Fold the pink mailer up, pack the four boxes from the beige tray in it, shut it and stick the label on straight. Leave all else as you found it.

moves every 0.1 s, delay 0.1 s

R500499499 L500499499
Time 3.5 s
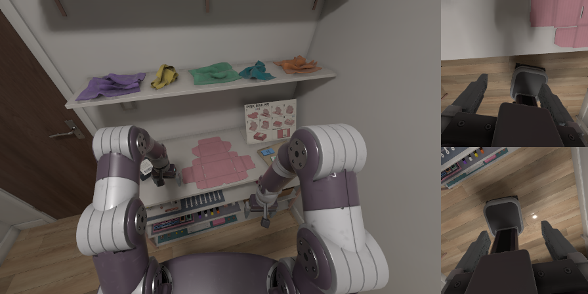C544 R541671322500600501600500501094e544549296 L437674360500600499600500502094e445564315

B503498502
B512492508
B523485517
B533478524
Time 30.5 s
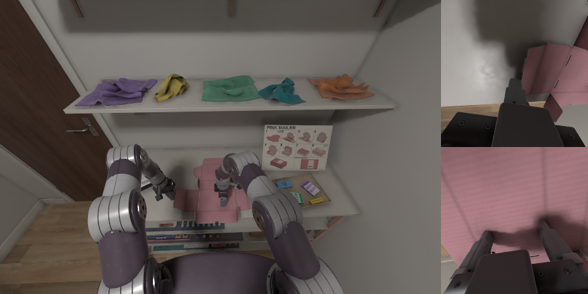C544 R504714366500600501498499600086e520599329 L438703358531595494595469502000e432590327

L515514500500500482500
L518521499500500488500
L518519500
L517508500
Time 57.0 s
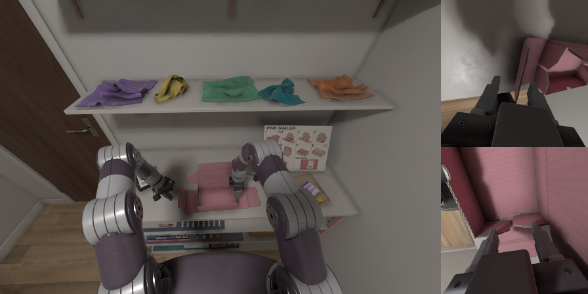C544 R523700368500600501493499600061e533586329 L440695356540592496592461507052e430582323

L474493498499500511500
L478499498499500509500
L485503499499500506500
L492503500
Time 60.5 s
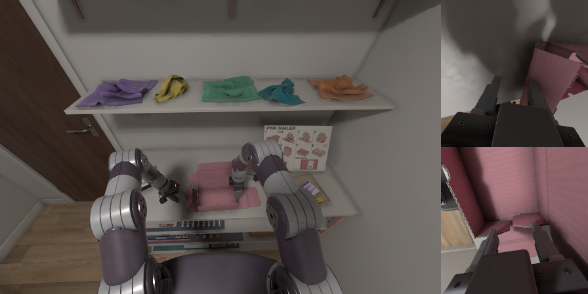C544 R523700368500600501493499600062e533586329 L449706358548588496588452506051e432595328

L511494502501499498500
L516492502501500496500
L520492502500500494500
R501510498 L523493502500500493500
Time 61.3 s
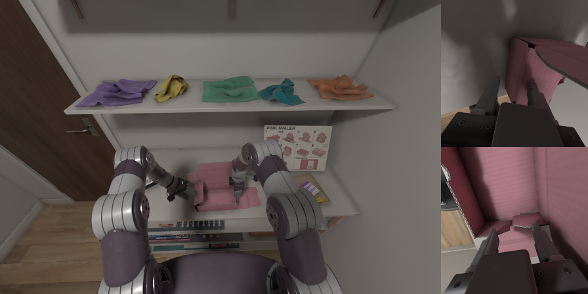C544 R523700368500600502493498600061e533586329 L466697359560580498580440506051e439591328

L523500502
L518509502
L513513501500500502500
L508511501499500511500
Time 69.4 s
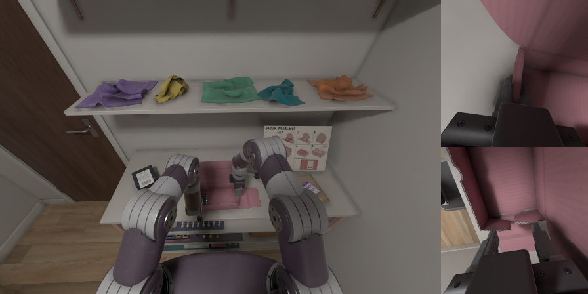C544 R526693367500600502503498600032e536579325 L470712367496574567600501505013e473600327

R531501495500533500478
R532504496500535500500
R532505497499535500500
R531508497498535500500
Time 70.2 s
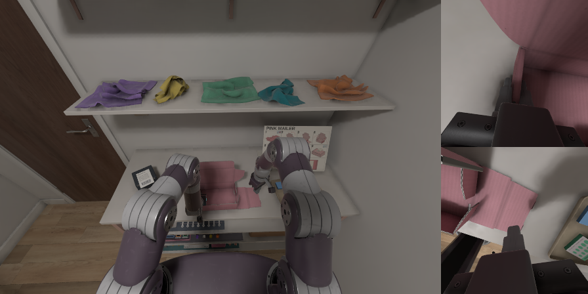C544 R553699366500600498588501547000e552585328 L470712367496575567600501505013e472600327

R525521503497532499500
R517525503498523499500
R509526501499512499500
R503521501
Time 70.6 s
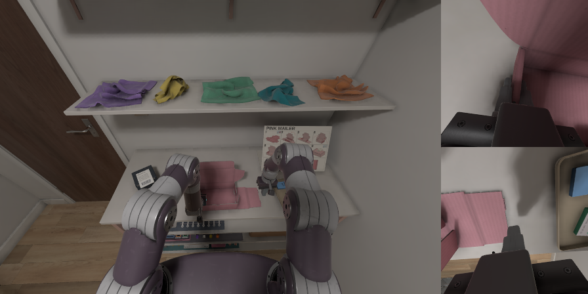C544 R562709367500600494600501507000e558595332 L470712367496575567600501505013e472600327

R500516500501501499500
R499511499
R499508500
R499504500
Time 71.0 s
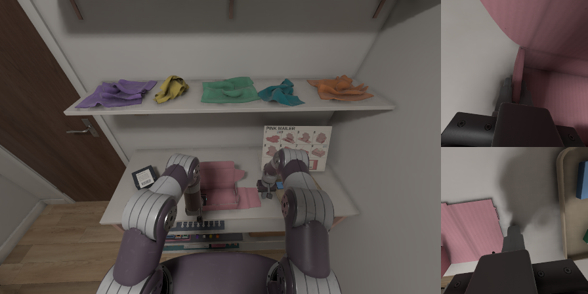C544 R563716367500600494600500505000e558600333 L470712367496575567600501505013e472600327

hold
hold
R499500500
R498499500 L498507499
R495499499
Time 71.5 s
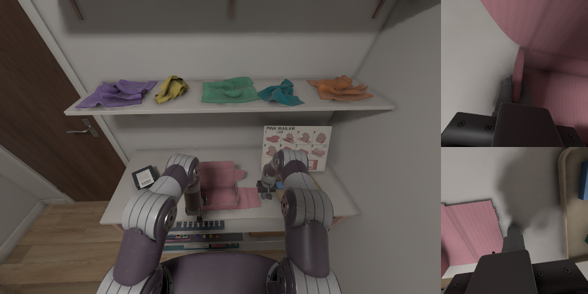C544 R563716368500600495600500505000e558600333 L470712367496575567600501505013e472600327

R492498498
R491498498
R492499499
hold
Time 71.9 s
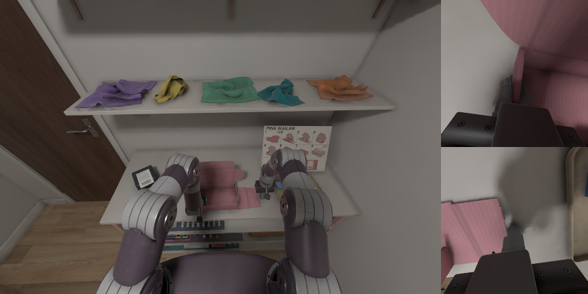C544 R560716367500600495600500505000e556600333 L470712367496575567600501505013e472600327

hold
hold
R498499499
hold
L498507499503500500500
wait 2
R498495500
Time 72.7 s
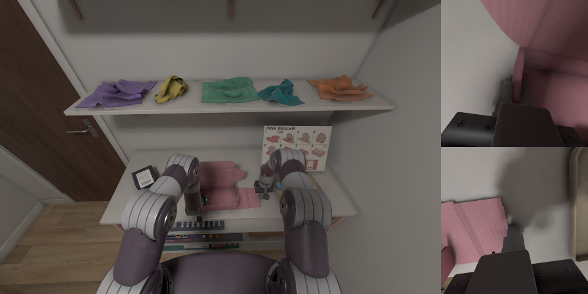C544 R559716367500600495600500505000e555599333 L470712367496575567600501505013e472600327

R497490500500500501500
R495486499500500504500
R493484499499500508500
R491483498499500513500
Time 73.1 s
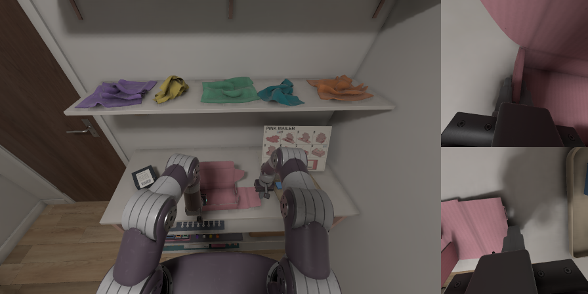C544 R559712367498600495600502505000e556596333 L470712367496575567600501505013e472600327

R489483498499499517500
R488485498499499519500
R487488499499500519500
R486500499499500519500 L498506499
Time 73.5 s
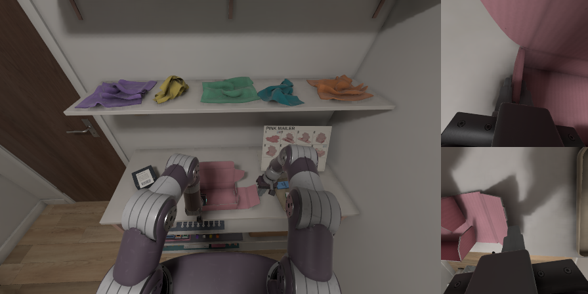C544 R555705367472596493596528505000e563593331 L470712367496575567600501505013e472600327

R485513499499499518500
R482521498499500512500
R482519499
R483508498
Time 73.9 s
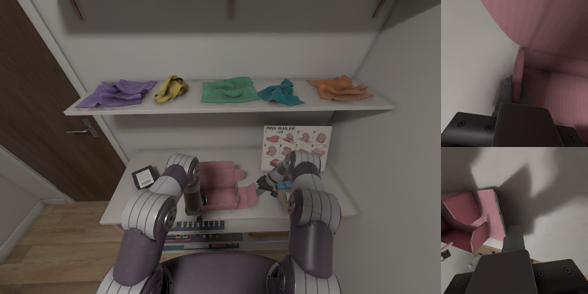C544 R549709366454588492588547505000e566602332 L469712367496575567600501505013e472600327

R482499497
R481493497
R480486498
R479481500
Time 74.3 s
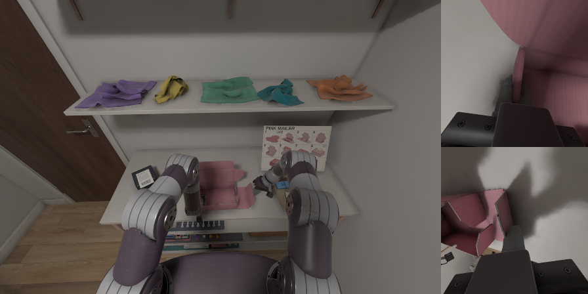C544 R543707366454588493588547505000e562598332 L469712367496575567600501506013e471600327

R482481502
R488489502
R495496501
hold
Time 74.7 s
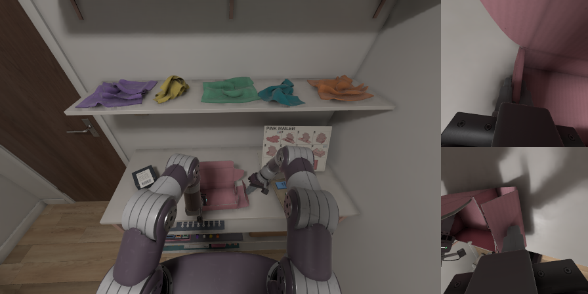C544 R538701367454588492588547505000e559595332 L470712367495575567600500507013e472600327

hold
R499500500500500501540
R500502500500500505540
R499503499500499509540
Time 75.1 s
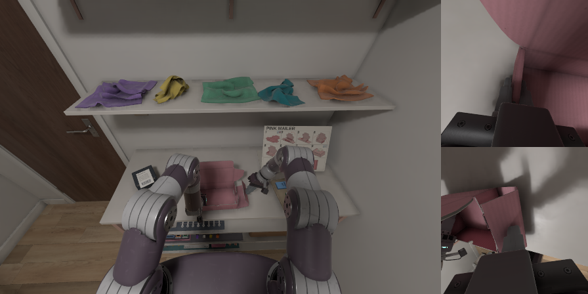C544 R538701367452587492587548505018e560596332 L470712367495575567600501507013e472600327

R490500498500500509519
R480495498500500507500
R474487498500500506500
R474482498500500505500
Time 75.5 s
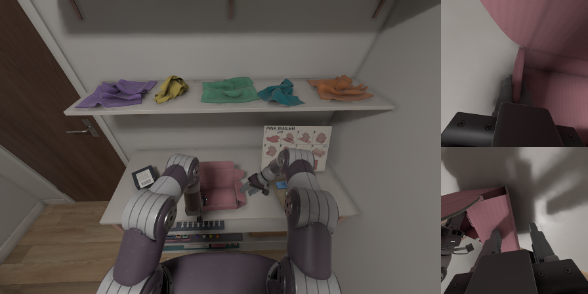C544 R532700366442581491581559505052e559597332 L469712367495574567600501506013e472600327

R476488498
R477499498
R482508499
R488513500500500499500
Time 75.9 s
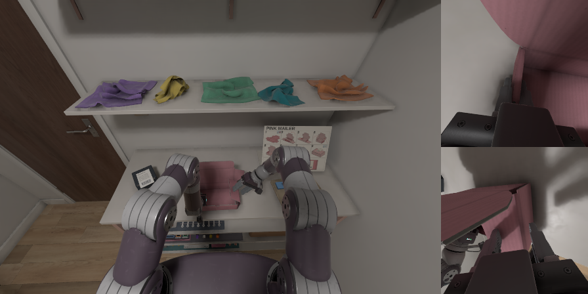C544 R522697366439579491579561505052e554595332 L470712367496575567600501505013e472600327

R492512500500500490500
R495508501500500479500
R497506502501500473500
R498508503502500470500
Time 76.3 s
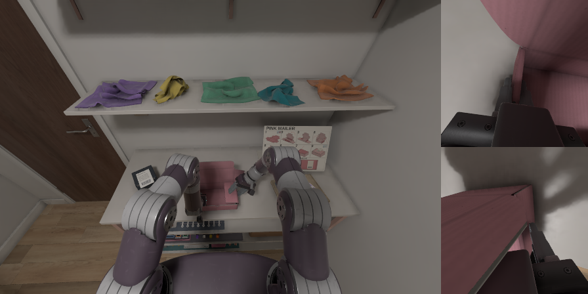C544 R519702366456589491590544505053e544593332 L470712367496575567600501505013e472600327

R498511504502500470500
R499512505503501473500
R502511507510501482500
R504508508518501491500
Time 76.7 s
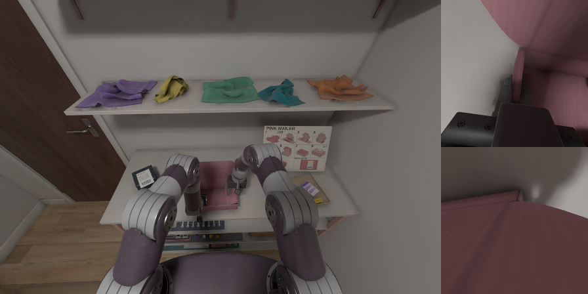C544 R519706367491599494599509505052e533592331 L470712367496575567600501505013e472600327

R505504507524500500500
R503501507527499506500
R502501506525499504500e502500489
R503501505523501499500
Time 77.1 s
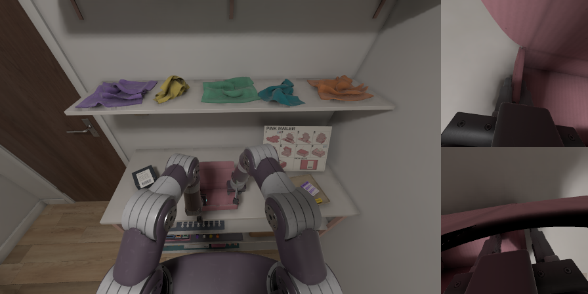C544 R520708371493596527600505506053e531590327 L470712367496575567600500505013e472600328

R506502505523503495500
R505502506525502497500
R505502506527501499500
R502501504518500500500
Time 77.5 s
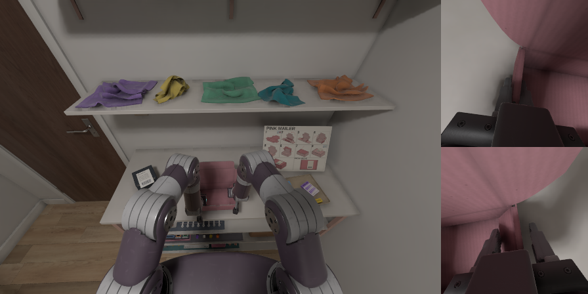C544 R521709374496577563600501505053e527598325 L470712367496575567600500505013e472600327

R501500501507500500500
hold
R501501499
R501501499500500500460
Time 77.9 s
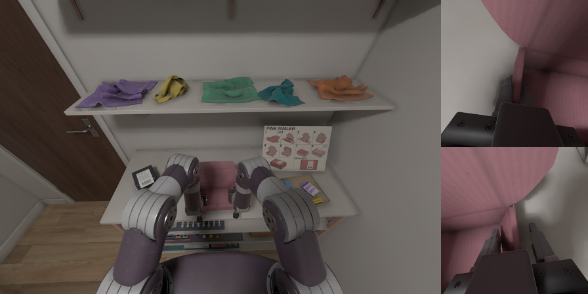C544 R522709374496569572600501505053e527600324 L470712367496574567600500505013e472600327

R502501499500501500460 L499505500
R504502500500501499460 L499504500
R504502500500500499476
hold
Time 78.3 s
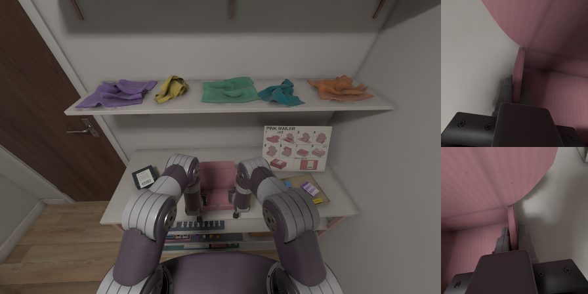C544 R522709374496570572600501505016e528601325 L470712367497575567600500505013e472600328

R503502500500501499500
hold
hold
R501504500500500500497
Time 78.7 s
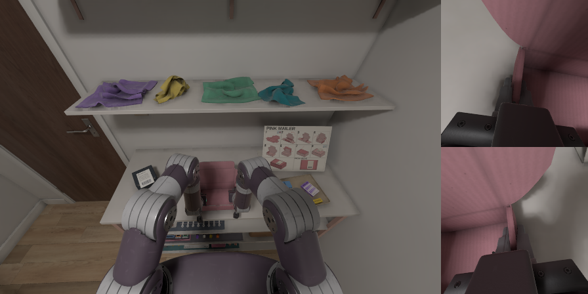C544 R522709374496570572600500504013e527601324 L470712367497575567600500505013e472600328

R501505500
R501506500
R501508500500500499507
R501510500
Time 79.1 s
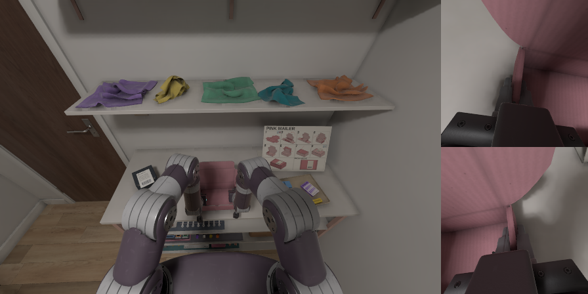C544 R522709375497569572600501504014e527601325 L470712368496575567600500505013e472600328

R501510500500500500507
R501510500
R501510500
hold
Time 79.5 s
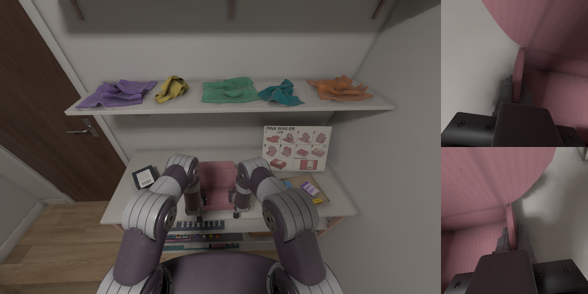C544 R522710375496570571600501504014e527601325 L470712368496575567600500505013e472600328

hold
hold
R500500501500500500500 L500500501500500500500
hold
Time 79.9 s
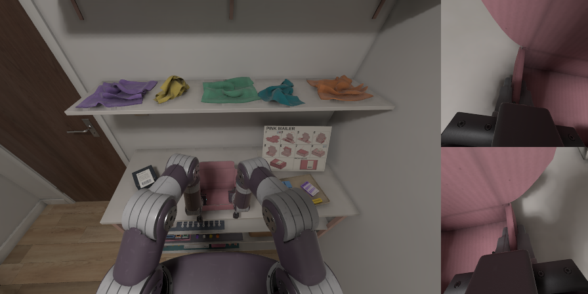C544 R522710375497571570600501504014e527601325 L470712368496575567600500505013e472600328

hold
hold
hold
R500499499500500500500 L500499499500500500500
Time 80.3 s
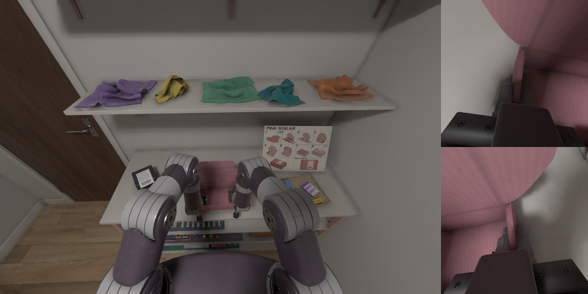C544 R522710374496571570600501504014e527601324 L470712367496575566600500505013e472599327

hold
hold
hold
R500500499501500500516 L500500499500500500517
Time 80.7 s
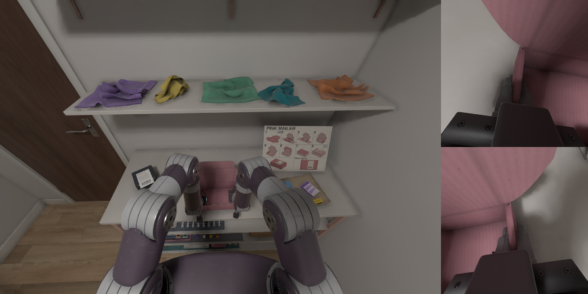C544 R522710374496571570600501504014e528600324 L470712367497575566600500505013e472599327

R500504499 L499502498501500500500
R501508499502500499500 L499503497502500501500
R501508498502500499500 L499505497502500501500
hold
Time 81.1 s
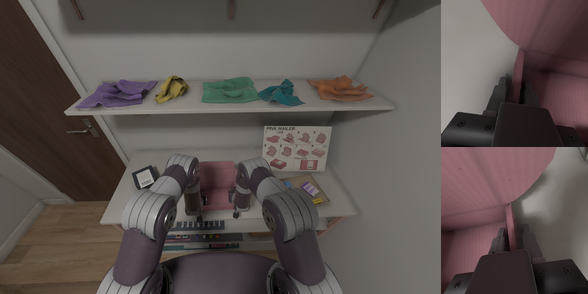C544 R522711375497571571600500505030e527602325 L470712368496573568600500505030e472600328

R501508498502500500500
R502506498 L499503497
R502499495501500500500 L499497495500500500500
R501490491500500500500 L500489492499500500500
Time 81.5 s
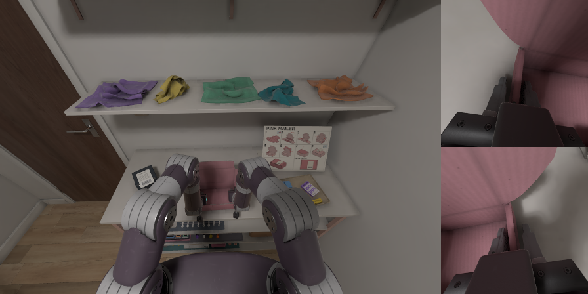C544 R522711374496572569600500505030e527601325 L470712367496574567600500505030e472600327

R501476488498500500500 L500478491498500500500
R501463483494500500500 L501470487495500500500
R503457475487500499500 L500464481489500500500
R505454471481500499500 L499461475484500500500
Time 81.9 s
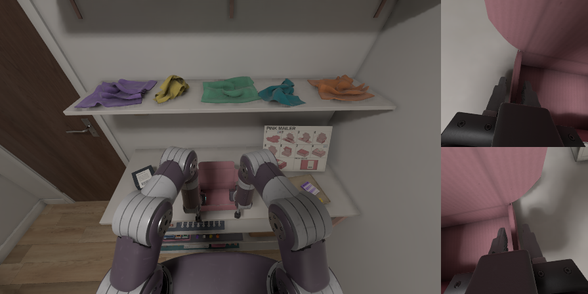C544 R523697366497580560600500505030e529583318 L470700360496581559600501505030e471583322

R506459477482499501500 L498467474483500499500
R507466486486499504500 L498477475483500499500
R508470491488499505500 L497482475483501499500
R509471492490499503500 L497483476484501499500
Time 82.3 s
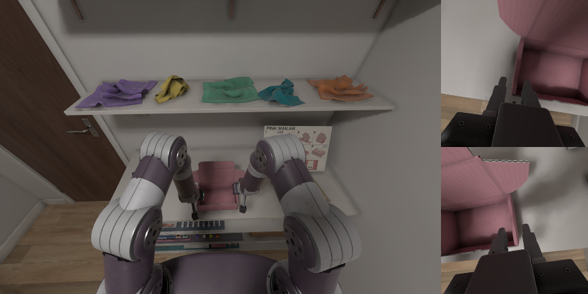C544 R526681359492591541600506506030e537564309 L469688350498593537600500504030e467566314

R509473492491500499500e510480481 L498485477486501498500
R508475492492502496500e505485481 L498488479487501497500
R507475492493503496500 L498488481487501497500
R507476494493502496500 L499488481488501498500
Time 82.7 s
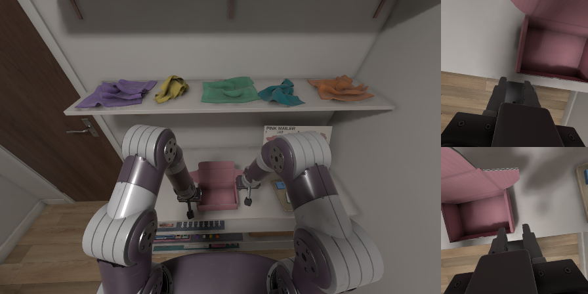C544 R530670356496595531600503503030e540557301 L468682341502598518600497502030e464559311

R506480495493501497500 L499491482489500500500
R506482495494501498500 L498492483490500502500
R504485495496501499500 L497493486493500503500
R502491496 L498495492496500502500
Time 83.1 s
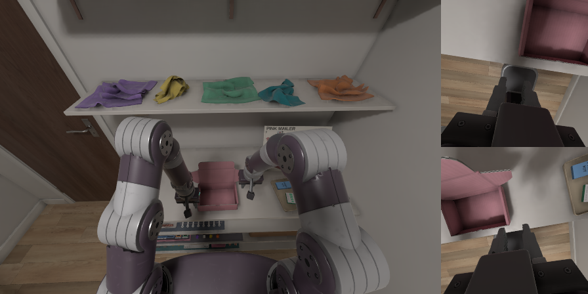C544 R532663353499597523600501502030e541552297 L468678334501600505600499502030e463554309

hold
hold
hold
hold
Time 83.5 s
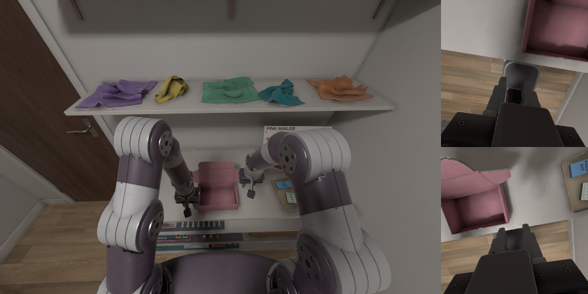C544 R532662353499597523600501502030e541552297 L468678334500600503600500502030e464554310

hold
R501499498 L500499498
L499499498
hold
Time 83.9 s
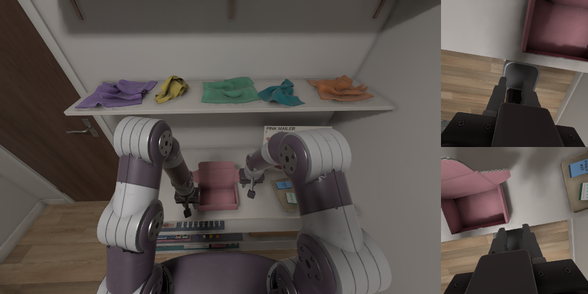C544 R532662353499597523600501502030e541552297 L467678333500600503600500502030e463554310

hold
L500500499
B498498506
B492494518
R500499497 B486488532
